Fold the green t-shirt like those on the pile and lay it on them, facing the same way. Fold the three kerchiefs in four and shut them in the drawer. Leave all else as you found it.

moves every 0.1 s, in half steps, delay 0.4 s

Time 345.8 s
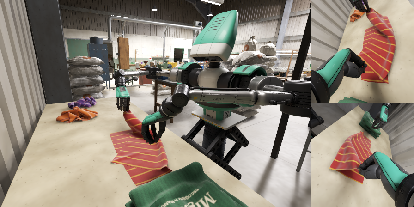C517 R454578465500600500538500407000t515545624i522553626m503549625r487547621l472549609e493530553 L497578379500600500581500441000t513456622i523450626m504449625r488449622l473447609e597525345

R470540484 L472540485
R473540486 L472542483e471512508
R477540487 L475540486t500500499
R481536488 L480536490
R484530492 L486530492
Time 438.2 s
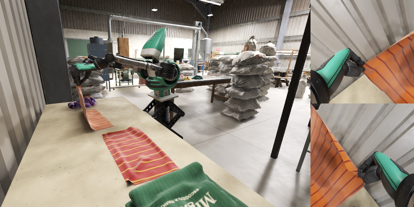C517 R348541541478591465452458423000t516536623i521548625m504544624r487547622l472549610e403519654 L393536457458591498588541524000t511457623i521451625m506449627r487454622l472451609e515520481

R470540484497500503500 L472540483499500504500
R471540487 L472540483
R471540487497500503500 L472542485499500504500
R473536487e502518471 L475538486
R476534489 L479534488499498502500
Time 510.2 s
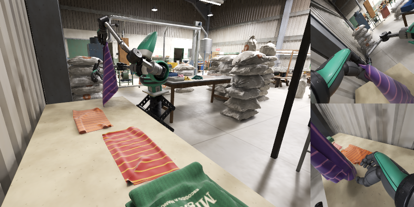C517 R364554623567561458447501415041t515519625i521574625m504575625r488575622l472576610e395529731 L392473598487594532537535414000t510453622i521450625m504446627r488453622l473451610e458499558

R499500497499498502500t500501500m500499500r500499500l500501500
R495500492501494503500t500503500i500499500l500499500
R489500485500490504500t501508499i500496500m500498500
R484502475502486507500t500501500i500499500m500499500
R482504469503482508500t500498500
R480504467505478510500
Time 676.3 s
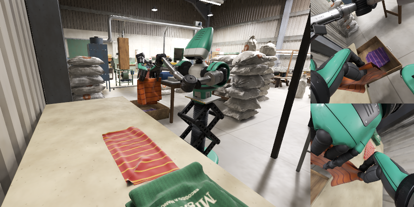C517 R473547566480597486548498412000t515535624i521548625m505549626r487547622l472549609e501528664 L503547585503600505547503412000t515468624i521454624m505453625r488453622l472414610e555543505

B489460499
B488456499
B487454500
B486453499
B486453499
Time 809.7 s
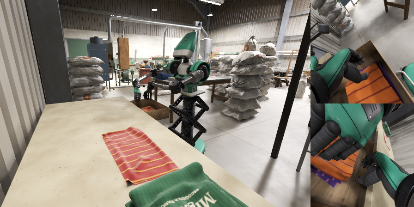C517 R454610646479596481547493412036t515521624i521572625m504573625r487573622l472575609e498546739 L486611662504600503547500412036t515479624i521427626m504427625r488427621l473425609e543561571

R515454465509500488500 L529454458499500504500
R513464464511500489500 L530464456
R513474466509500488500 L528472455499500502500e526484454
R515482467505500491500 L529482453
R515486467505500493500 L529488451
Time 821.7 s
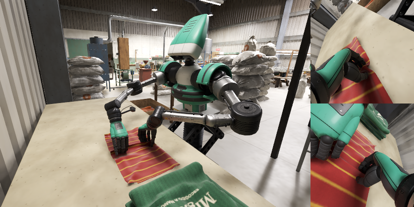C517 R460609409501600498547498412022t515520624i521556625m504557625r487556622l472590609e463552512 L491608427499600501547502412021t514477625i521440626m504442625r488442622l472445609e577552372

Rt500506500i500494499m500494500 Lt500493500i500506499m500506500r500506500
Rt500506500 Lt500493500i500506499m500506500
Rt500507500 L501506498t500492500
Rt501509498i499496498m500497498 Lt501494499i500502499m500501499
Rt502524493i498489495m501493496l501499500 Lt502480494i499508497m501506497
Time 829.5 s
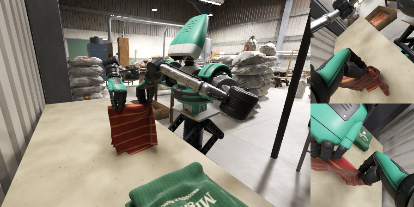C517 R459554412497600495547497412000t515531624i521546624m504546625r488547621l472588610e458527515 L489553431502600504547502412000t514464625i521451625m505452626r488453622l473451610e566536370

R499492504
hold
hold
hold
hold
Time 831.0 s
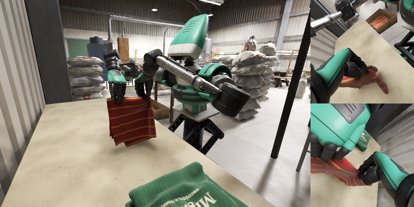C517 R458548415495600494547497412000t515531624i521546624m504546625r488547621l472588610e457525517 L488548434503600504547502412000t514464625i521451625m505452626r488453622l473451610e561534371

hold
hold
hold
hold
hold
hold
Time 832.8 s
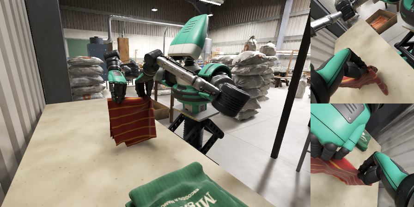C517 R460549418495600495547498412000t515531624i521546624m504546625r488547621l472588610e459525522 L489548437504600505547502412000t514464625i521451625m505452626r488453622l473451610e563534376

B458468501
B455466500
B452464500
B451463500
B451463500
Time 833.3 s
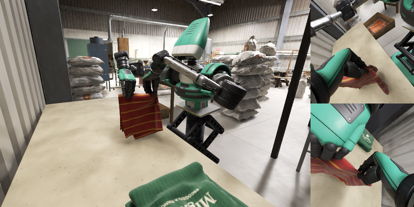C517 R469548439495600494547497412000t515531624i521546624m504546625r488547621l472588610e469525544 L499548458503600504548502412000t514464625i521451625m505452626r488453622l473451610e573534398

B451463501
B452463501
B455465500
B457468500
B460470500
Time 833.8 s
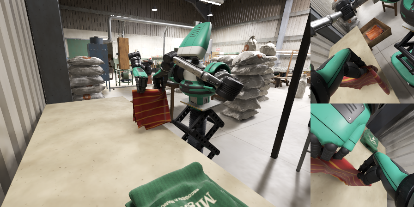C517 R483548469495600494547497412000t515531624i521546624m504546625r488547621l472588610e483525574 L513548488503600504548502412000t514464625i521451625m505452626r488453622l473451610e587534428

B465473500
B470477500
B475481500
B481485500
B487490501
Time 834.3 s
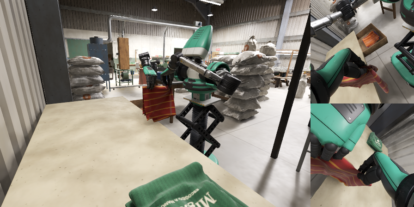C517 R496548496495600494547497412000t515531624i521546624m504546625r488547621l472588610e495525599 L525548515503600504548502412000t514464625i521451625m505452626r488453622l473451610e599534454

B493495500
B498497500
B499493500
B497485500
B496476500
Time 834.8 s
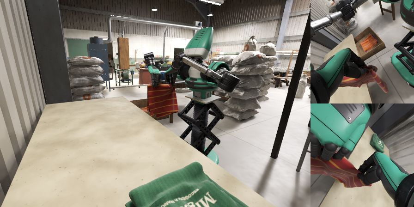C517 R502548508495600494548497412000t515531624i521546624m504546625r488547621l472588610e500525610 L531548528503600504548502412000t514464625i521451625m505452626r488453622l473451610e604534465

B495469501
B493462501
B492457500
B491452500
B490448501
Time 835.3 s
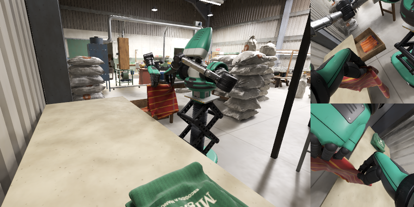C517 R499548515495600494548498412000t515531624i521546624m504546625r488547621l472588610e497525619 L529548534503600505548503412000t514464625i521451625m505452626r488453622l473451610e601534474

B489444501
B489442501
B489441501
B489442500
B489443500
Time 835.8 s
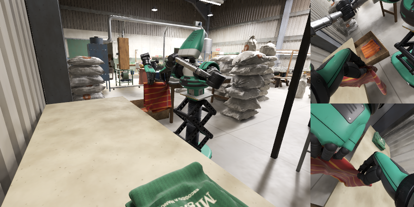C517 R491548540495600494548497412000t515531624i521546624m504546625r488547621l472588610e488525645 L521548559503600505548502412000t515464625i521451625m505452626r488453622l473451610e593534500

B490446501
B491450501
B491454500
B492459500
B494466501
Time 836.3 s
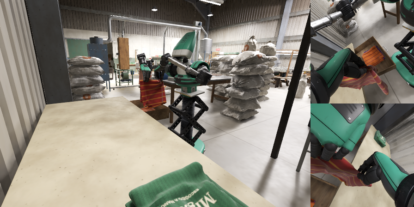C517 R482548568495600494548497412000t515531624i521546624m504546625r488547621l472588610e481525670 L512548587503600504548502412000t515464625i521451625m505452626r488453622l473451610e585534525

B495473501
B496480500
B498488500
hold
hold
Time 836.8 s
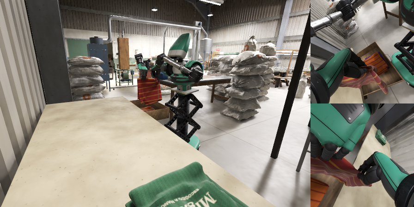C517 R475548592495600494548497412000t515531624i521546624m504546625r488547621l472588610e472525695 L504548612503600504548502412000t515464625i521451625m505452626r488453622l473451610e578534550

hold
hold
hold
hold
hold
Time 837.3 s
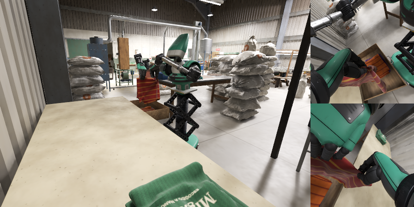C517 R474548596495600494548497412000t515531624i521546624m504546625r488547621l472588610e471525698 L503548615503600504548502413000t515464625i521451625m505452626r488453622l473451610e577534553

hold
hold
hold
hold
hold
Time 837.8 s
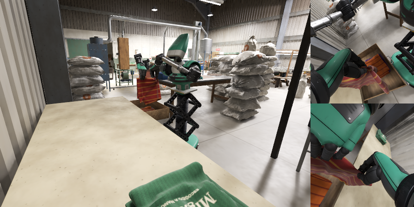C517 R474548596495600494548497412000t515531624i521546624m504546625r488547621l472588610e471525698 L503548615503600504548502413000t515464625i521451625m505452626r488453622l473451610e577534553

hold
hold
hold
hold
hold
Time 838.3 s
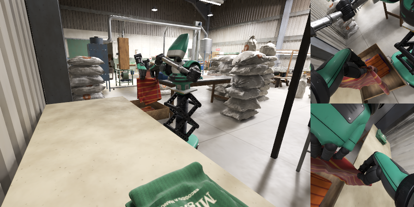C517 R474548596495600494548497412000t515531624i521546624m504546625r488547621l472588610e471525698 L503548615503600504548502413000t515464625i521451625m505452626r488453622l473451610e577534553

hold
hold
hold
hold
hold
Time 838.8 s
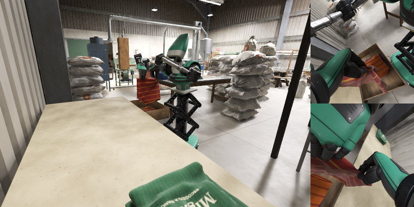C517 R474548596495600494548497412000t515531624i521546624m504546625r488547621l472588610e471525698 L503548615503600504548502413000t515464625i521451625m505452626r488453622l473451610e577534553

hold
hold
hold
hold
hold
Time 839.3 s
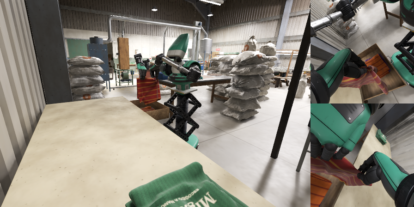C517 R474548596495600494548497412000t515531624i521546624m504546625r488547621l472588610e471525698 L503548615503600504548502413000t515464625i521451625m505452626r488453622l473451610e577534553

hold
hold
hold
R503506508 L503504508
R509512516 L509512516
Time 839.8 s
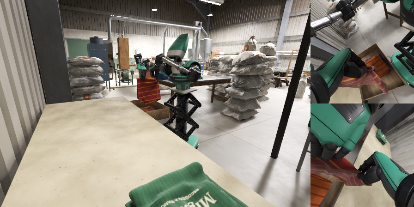C517 R474548596495600494548497412000t515531624i521546624m504546625r488547621l472588610e471525698 L503548615503600504548502413000t515464625i521451625m505452626r488453622l473451610e577534553

R512518524 L512520524
R513522528 L513524527
R514528531 L515528527
R515534529 L515532527500502500500
R512536524501502498500 L514536525
R509536521 L511536521502502501500
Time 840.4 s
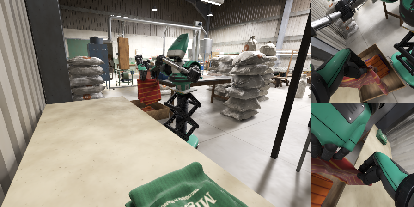C517 R475551599495600494548497412000t515531624i521546624m504546625r488547621l472588610e469527703 L505551619503600504548502413000t515464625i521451625m505452626r488453622l473451610e577536553

R507538515 L508536514
R505540508 L505538508
R501542503502500501500 L503542503
R500542500 L500544500
R501544498 L501544498
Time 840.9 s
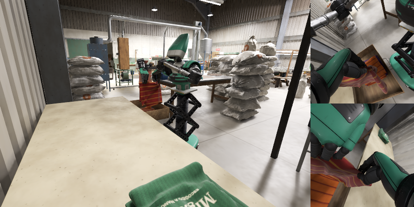C517 R479561606495600494547497412000t515531624i521546624m504546625r488547621l472588610e468532711 L508560625503600505547503412000t515464625i521451625m505452626r488453622l473451610e579539553

R501544498 L503544499e513508499
R503542497 L504542495
R505540493 L505540491
R508536486 L509536488
R509530482 L510530485
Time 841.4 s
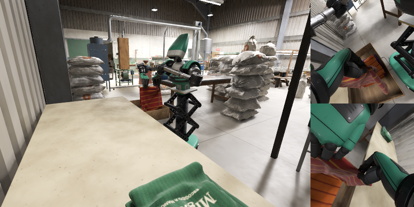C517 R479573607495600495547498412000t515531624i521546624m504546625r488547621l472588610e468538712 L509572626503600505547503412000t515464625i521451625m505452626r488453622l473451610e582543553

R510522485 L509524482
R509516486 L508516486
R505508493 L505508493
R501502498
L500500500
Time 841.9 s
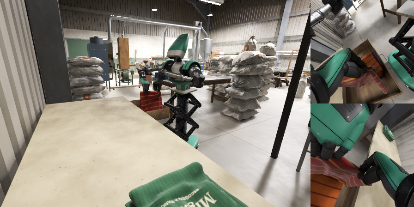C517 R481583604495600495547498412000t515531624i521546624m504546625r488547621l472588610e469542709 L510582623503600505547503412000t515464625i521451625m505452626r488453622l473451610e588545553

hold
hold
hold
hold
hold
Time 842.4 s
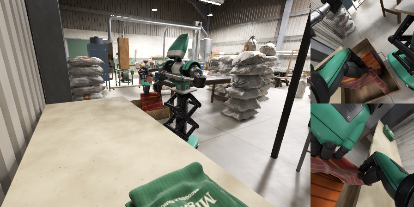C517 R481584602495600495547498412000t515531624i521546624m504546625r488547621l472588610e469542708 L511584621503600505547503412000t515464625i521451625m505452626r488453622l473451610e589545553

hold
hold
hold
hold
hold
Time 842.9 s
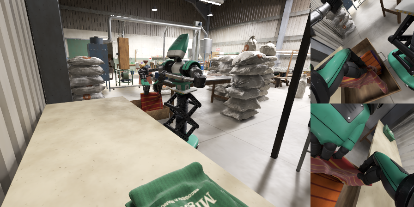C517 R482584602495600495547498412000t515531624i521546624m504546625r488547621l472588610e469542708 L511584621503600505547503412000t515464625i521451625m505452626r488453622l473451610e589545553

hold
hold
hold
hold
hold
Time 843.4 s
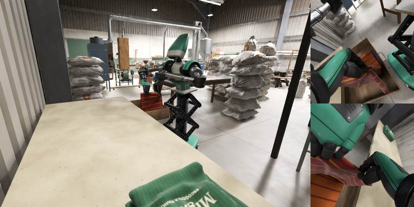C517 R482584602495600495547498412000t515531624i521546624m504546625r488547621l472588610e469542708 L511584621503600505547503412000t515464625i521451625m505452626r488453622l473451610e589545553

hold
hold
hold
hold
hold
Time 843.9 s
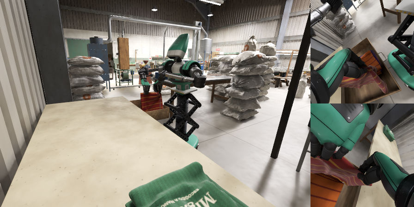C517 R482584602495600495547498412000t515531624i521546624m504546625r488547621l472588610e469542708 L511584621503600505547503412000t515464625i521451625m505452626r488453622l473451610e589545553

hold
R500506500 L500504500
R499512502498500499500 L499510502498500499500
R499516504 L499516504
R499516504496500499500 L499518504497500497500
R497516507496500499500 L497516507
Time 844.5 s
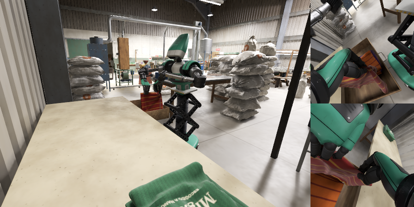C517 R482584602495600495547498412000t515531624i521546624m504546625r488547621l472588610e469542708 L511584621503600505547503412000t515464625i521451625m505452626r488453622l473451610e589545553

R492514514496500499500 L495514513496500499500
R488510519494500498500 L490510520494500498500
R487508523495500496500 L488508525494500498500
R487510527495500496500 L486508527494500498500
R486510527494500498500 L486510525494500498500
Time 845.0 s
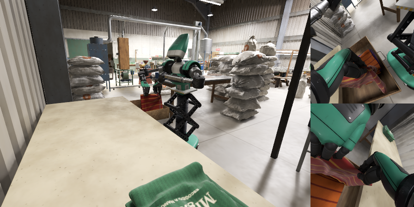C517 R481589604496600492547495412000t515531624i521546624m504546625r488547621l472588610e469545711 L510589623505600502547500412000t515464625i521451625m505452626r488453622l473451610e586547553

R489512524494500498500 L488512521494500498500
R491514518497500497500 L490514520494500498500
R492518516497500497500 L491516518496500499500
R492520516 L492518516496500499500
R492520516496500499500 L494520515
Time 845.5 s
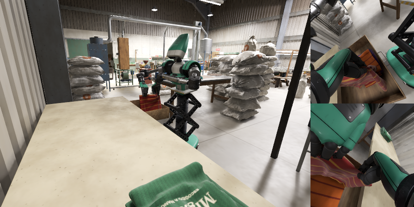C517 R477592610499599486547489413000t515531624i521546624m504546625r488547621l472588610e469549720 L507592629507600497547494412000t515464625i521451625m505452626r488453622l473451610e577550555

R492520514496500499500 L494520515496500499500e482502508
R492520516496500499500 L492520516
R492518516 L491518518498500499500
R491518518 L493518519
R491516518 L491514518
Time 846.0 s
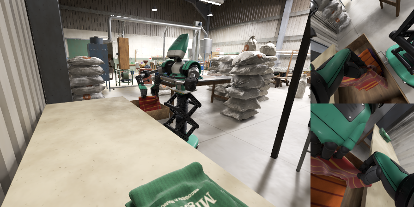C517 R475597614501599484547485413000t515531624i521546624m504546625r488547621l472588610e470551724 L505596633509599494547491412000t515464625i521451625m505452626r488453622l473451610e572552557

R491514518 L490512515
R492510516 L492510514
R493508512 L494508515
R495506509 L496506511
R496504505 L496504505
